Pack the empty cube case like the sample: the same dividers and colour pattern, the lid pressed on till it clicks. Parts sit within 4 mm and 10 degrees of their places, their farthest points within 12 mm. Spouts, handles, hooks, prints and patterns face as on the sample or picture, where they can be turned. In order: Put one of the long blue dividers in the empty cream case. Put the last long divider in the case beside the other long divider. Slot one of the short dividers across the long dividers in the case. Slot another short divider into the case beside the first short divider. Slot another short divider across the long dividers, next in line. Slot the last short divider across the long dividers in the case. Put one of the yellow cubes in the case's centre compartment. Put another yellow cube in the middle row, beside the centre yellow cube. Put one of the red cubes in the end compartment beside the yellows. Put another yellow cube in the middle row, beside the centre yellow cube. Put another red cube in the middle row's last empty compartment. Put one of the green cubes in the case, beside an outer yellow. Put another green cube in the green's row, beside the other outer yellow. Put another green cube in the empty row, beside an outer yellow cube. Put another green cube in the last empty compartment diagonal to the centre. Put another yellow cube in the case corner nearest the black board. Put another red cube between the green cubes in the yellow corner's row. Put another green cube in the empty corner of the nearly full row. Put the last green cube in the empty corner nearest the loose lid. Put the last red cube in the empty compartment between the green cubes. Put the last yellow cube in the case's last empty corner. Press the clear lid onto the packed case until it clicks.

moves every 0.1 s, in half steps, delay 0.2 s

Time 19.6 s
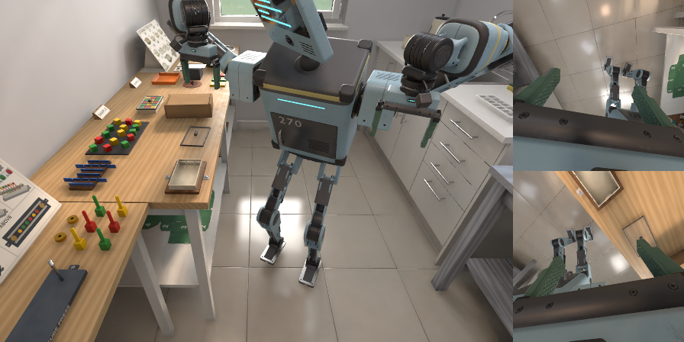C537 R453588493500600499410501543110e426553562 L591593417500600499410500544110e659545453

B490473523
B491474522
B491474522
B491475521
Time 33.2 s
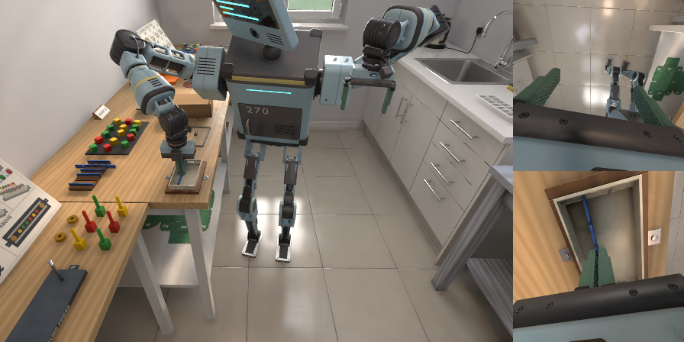C537 R433661466500600503600500499002e390564511 L581593459500600499402500519110e638544512

R500506500506500500500e497518492
Re498510496
R500502500
hold
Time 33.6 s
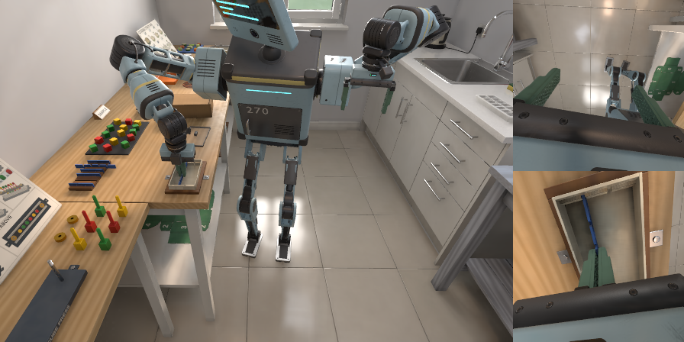C537 R433662466500600510600500499002e389568509 L581593459500600499402500519110e638545512

hold
R500502500
R500504500
R500504500
R500504500
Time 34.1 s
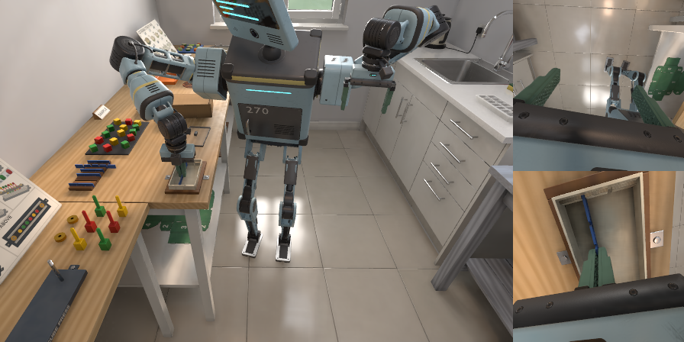C537 R433663466500600510600500499002e389568509 L581593459500600499402500519110e638544512

hold
hold
R500504500500500500514
hold
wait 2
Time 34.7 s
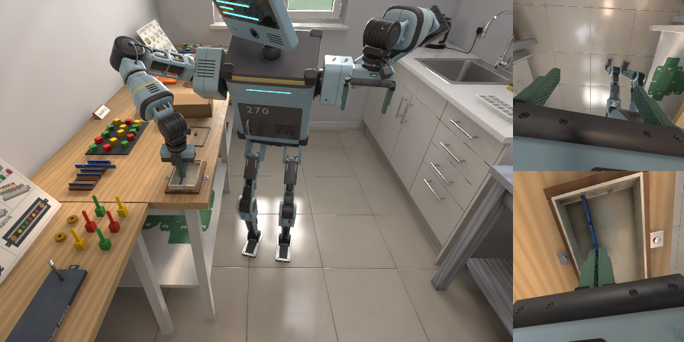C537 R433663466500599510600500499002e389568508 L581593459500600499402500519110e638545512

R500494500
R500484500
R500468500500502500500
R498448500
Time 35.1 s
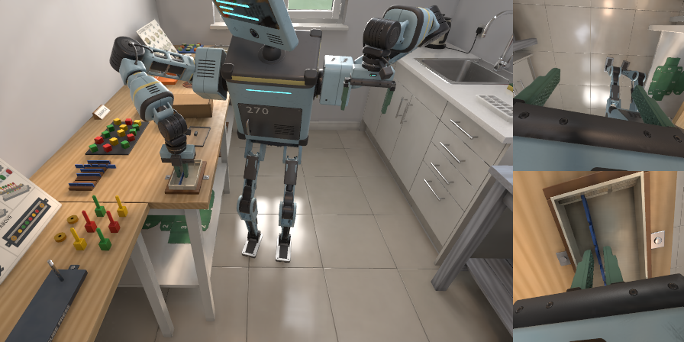C537 R433663466500599510600500499016e389568508 L581593459500600499402500519110e638545512

R484438503500510502500
R458436507498522502500e478490552
R441450510498530502500
R433468511498534502500
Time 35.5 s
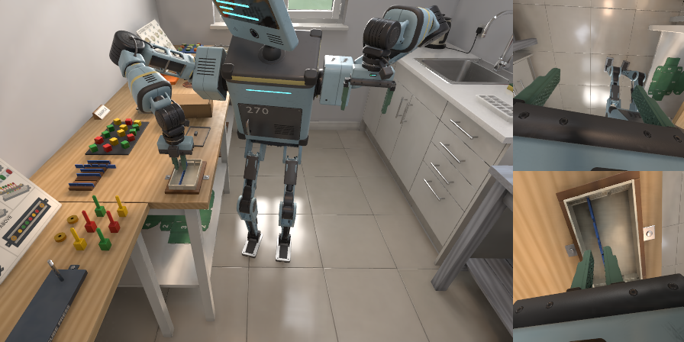C537 R432653466500599510600501496016e388564513 L582593459500600499402500519110e638545512

R430484509498536504500
R430492509498536504500
R431496511498536504500
R431500511498536504500
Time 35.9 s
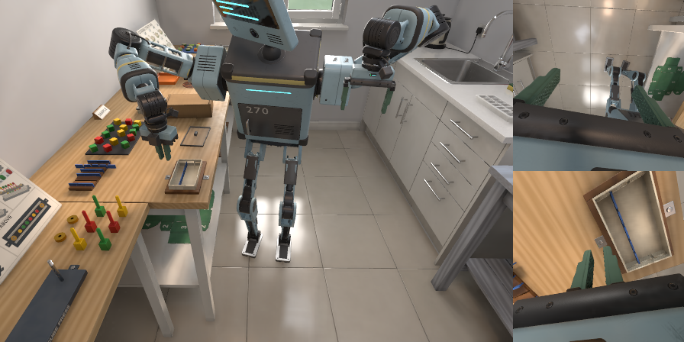C537 R418645468501600508596502472016e382565526 L581593459500600499402500519110e638545512

R431500511498536504500
R431500511498536504500e481528539
R431500511498536504500
R431500511498534502500
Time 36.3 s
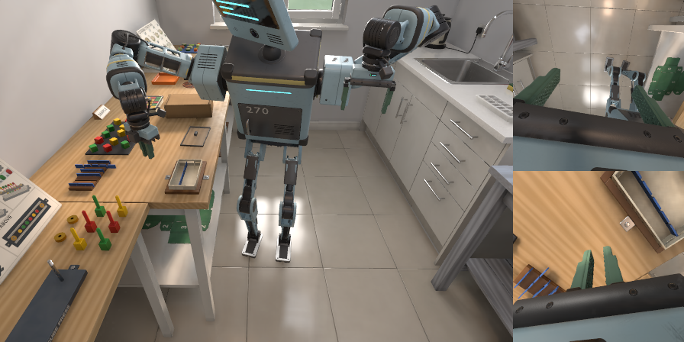C537 R403645470501600507584503447016e378569535 L581593459500600499402500519110e638545512

R431500511496534502500
R433500511496536504500
R433500511498536504500
R431500511498536502500
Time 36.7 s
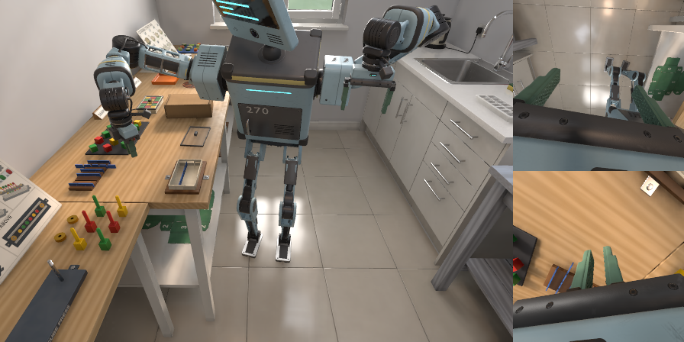C537 R388645472501600505567503426016e374575543 L581593459500600499402500519110e638545512

R431500511498536502500
R433500511498536502500
R433500511498536502500
R433502511498534502500
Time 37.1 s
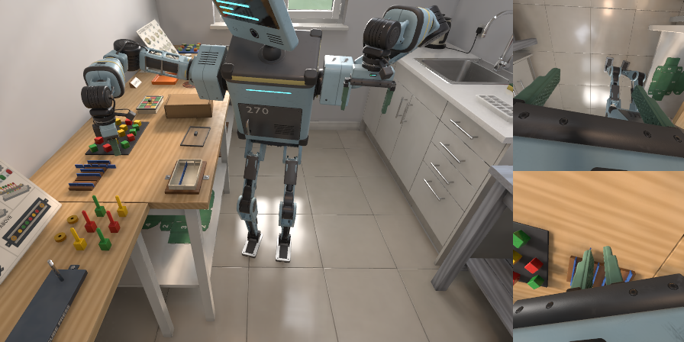C537 R373645474501600503544503410016e373579548 L581593459500600499402500519110e638545512

R433508511496534502500e497516508
R433516511496536502500e496516502
R440526508498532502500e498512496
R454538505498522502500
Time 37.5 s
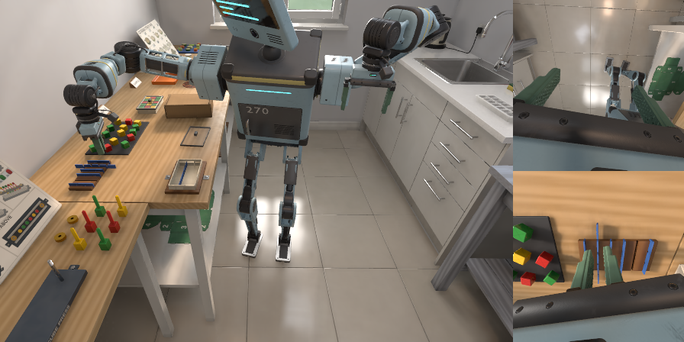C537 R358646476500600501519501402016e372582550 L581593459500600499402500519110e638545512

R472542504500514500500
R488532501500506500500
R496518500
R500508500
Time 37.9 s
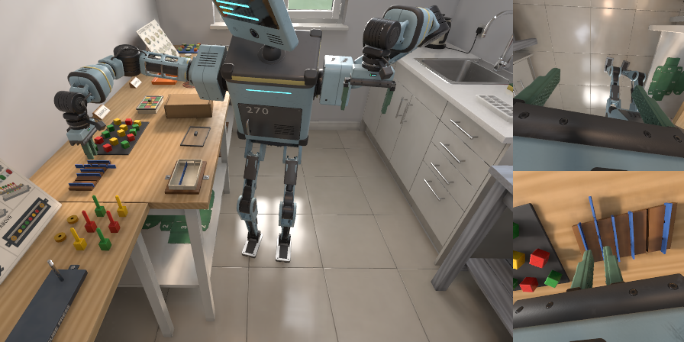C537 R348653478501600501500501400016e372584549 L581593459500600499402500519110e638545512

hold
hold
hold
R502512498
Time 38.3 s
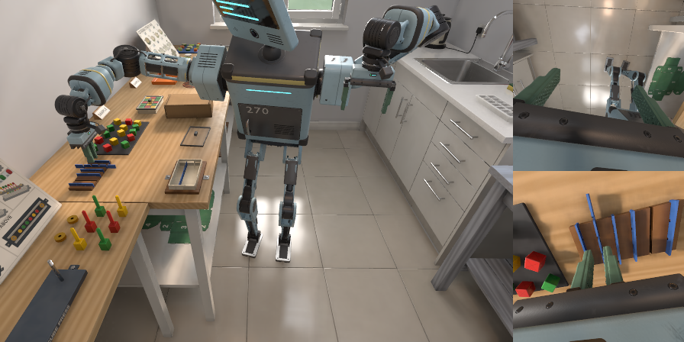C537 R347656478500600500500500400016e372584548 L581593459500600499402500519110e638545512

R502524494
R500530494
R500526496498498500497
R500520498
R500512500500500500497
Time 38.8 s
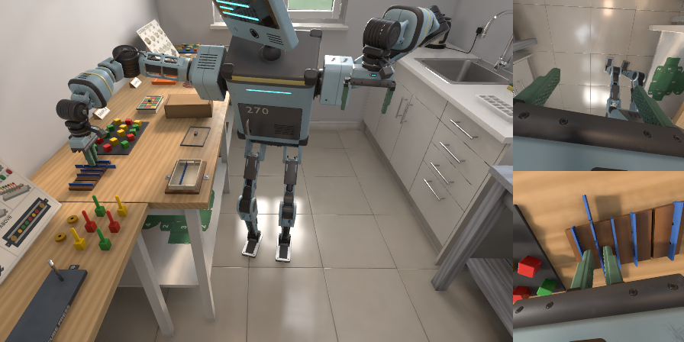C537 R347660477500600501499501400016e372584546 L581593459500600499402500519110e638545512

hold
R500500500500500500497
hold
R500502500500500500497
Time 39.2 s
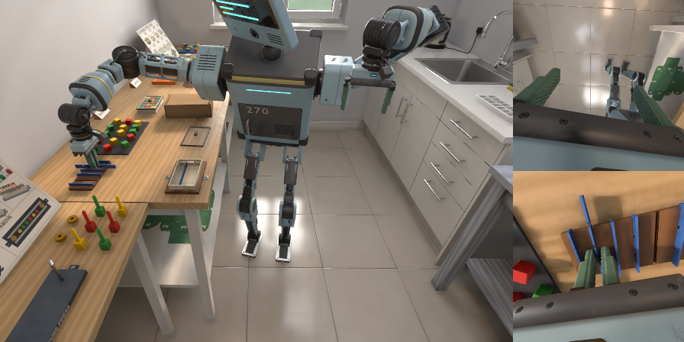C537 R347663476500600500500500400010e372585545 L581593459500600499402500519110e638545512

hold
hold
R500500500
R500494500
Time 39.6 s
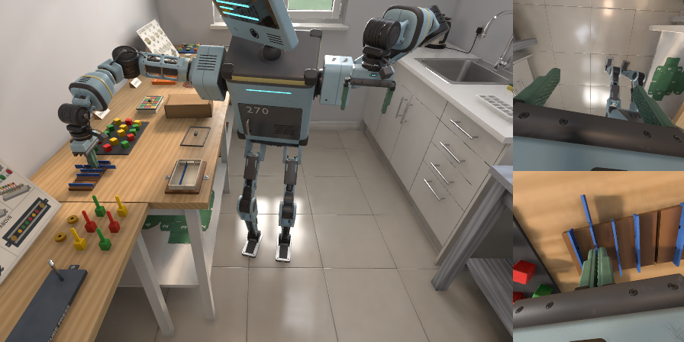C537 R347663476500600500500500400002e372585545 L581593459500600499402500519110e638545512

R500484500500500500506
R504466500500498500500
R512444499500496500500
R530436498500488500500
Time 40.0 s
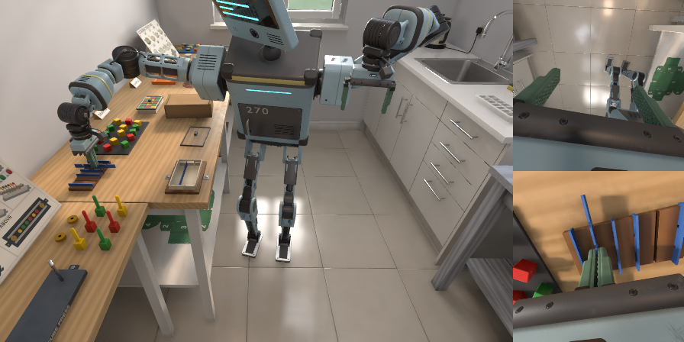C537 R347661476500600500500500400002e372585546 L581593459500600499402500519110e638545512

R554440494500474500500
R570456491500466500500e499502518
R577472488498464498500
R578488490498462498500
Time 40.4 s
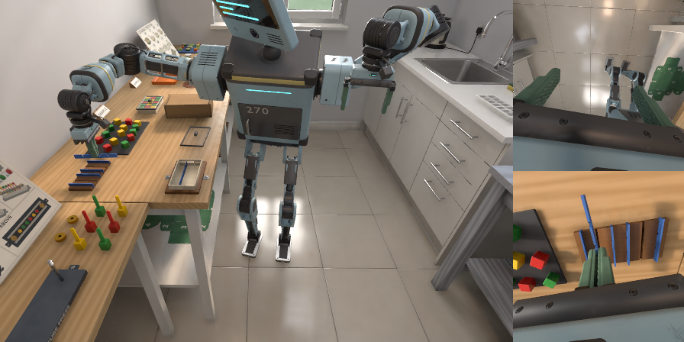C537 R354649476500600499511500401002e372583550 L581593459500600499402500519110e638545512

R579496488498462500500
R579500488500462500500
R579500488500462500500
R577502488498462500500
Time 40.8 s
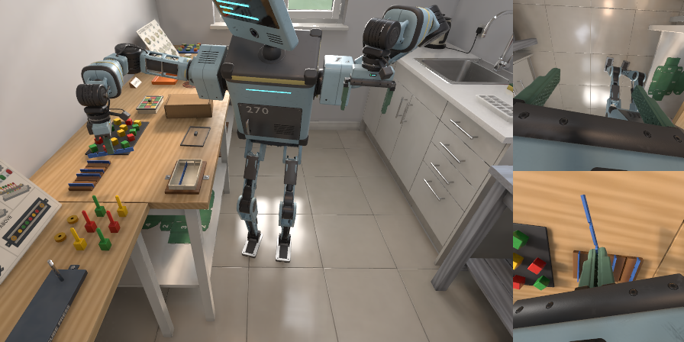C537 R371645474500600498538498408002e372583551 L581593459500600499402500519110e638544511

R579502488498462500500
R580500490498462500500
R579500488498462500500
R577500488498462500500
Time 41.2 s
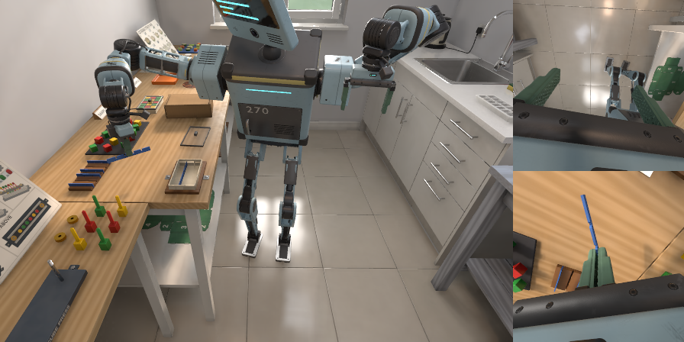C537 R388645472499600497563498423002e373578547 L581593459500600499402500519110e638544511

R579500488498462500500
R579500488498462500500
R579500488498464500500
R579502488498464500500e521476454
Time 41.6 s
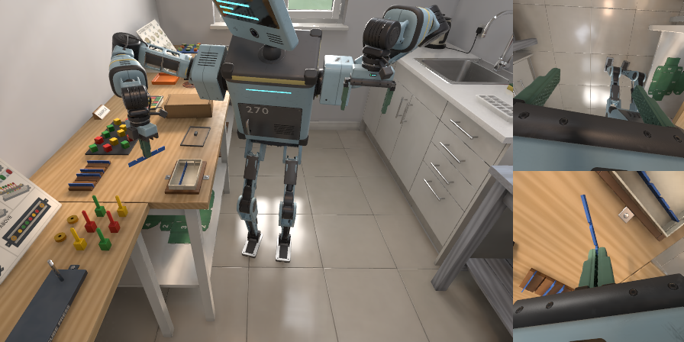C537 R406645470499600495583498444002e376571540 L581593459500600499402500519110e638544511

R579502488498462502500e523478450
R579504488498462502500
R579506488498462500500
R572516491498466500500
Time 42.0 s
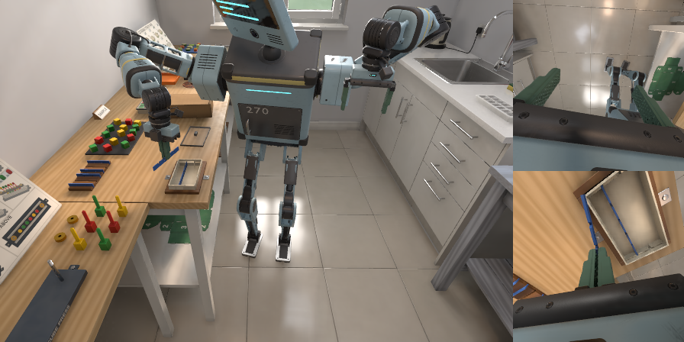C537 R423645468499600494595499470002e381565530 L581593459500600499402500519110e638544511

R562524492498472502500
R542528493498480502500
R518528497
R504520500
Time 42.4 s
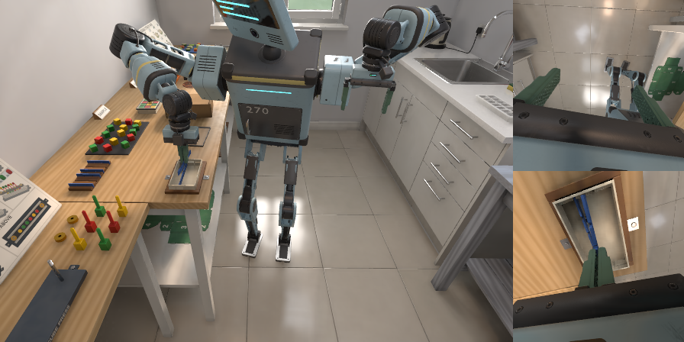C537 R438648466499600492600500495002e389560517 L581593459500600499402500519110e638544511

hold
hold
hold
R498504500500498500500
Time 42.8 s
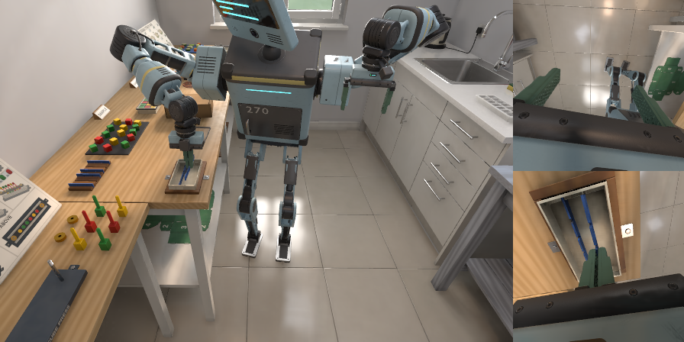C537 R441652465500600492600500499002e390561514 L581593459500600499402500519110e638544512

R498510500
R498514500498498500500
R498514500
R500512502502500500500
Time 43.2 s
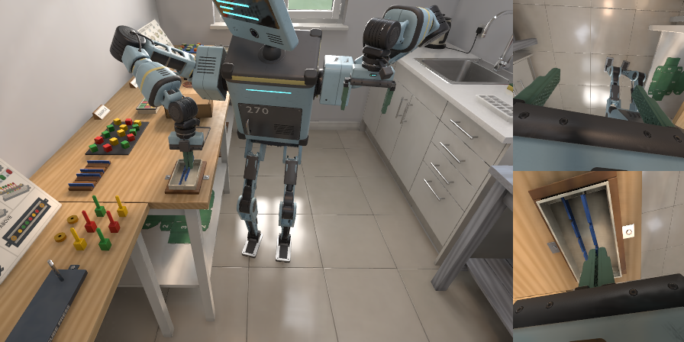C537 R441654465500600491600500500002e390561513 L581593459500600499402500519110e638544512

R500510504504500500500
R500510504506500500500
R500510502510500499500
R502510498508500499500e501516486
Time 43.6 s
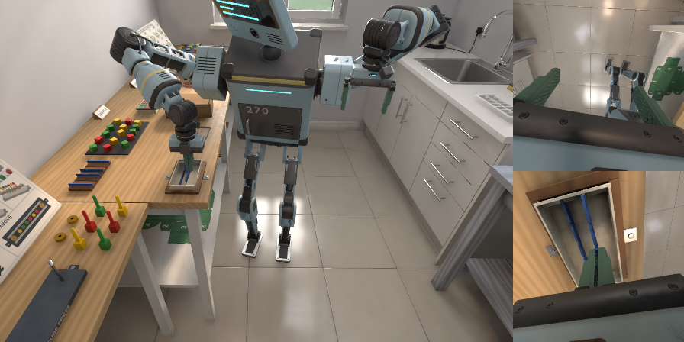C537 R441656466500600493600500500002e390562512 L581593459500600499402500519110e638544512

R502512498506500500500e495520490
R500514500504500500500e493522492
R498514500e494520494
R498518500502500500500e497516492
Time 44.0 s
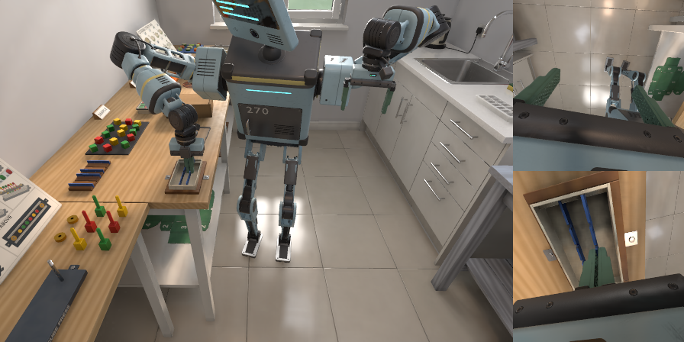C537 R441659466500600499600500500002e390565510 L581593459500600499402500519110e638545511

R498524500e501512490
R498528500e501512490
R498532500
hold
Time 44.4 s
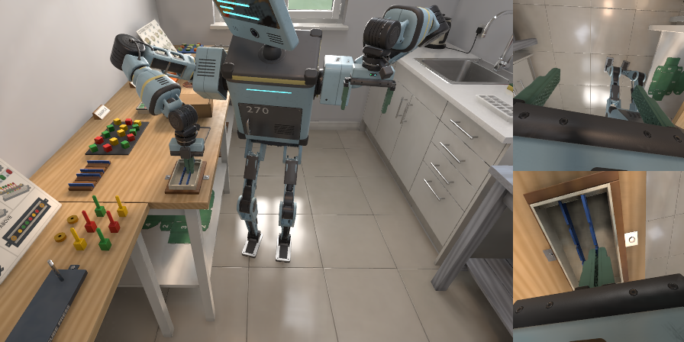C537 R441659466500600499600500500002e390567509 L582593460500600499402500519110e638544511

hold
R498514502
R498498502
R498494502502500500500
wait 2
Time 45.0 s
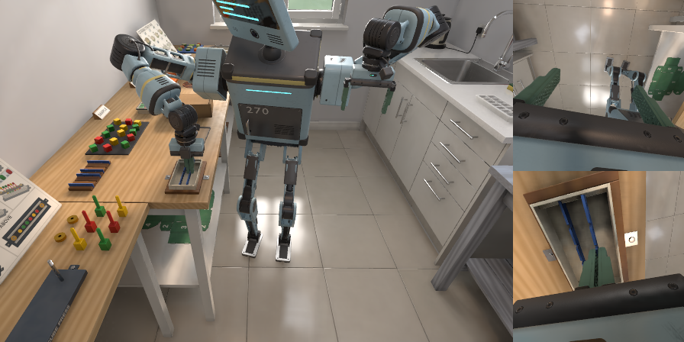C537 R441659466500600499600500500002e389567510 L582594459500600499402500519110e638545511

hold
R498504500
R498510500
R500516500
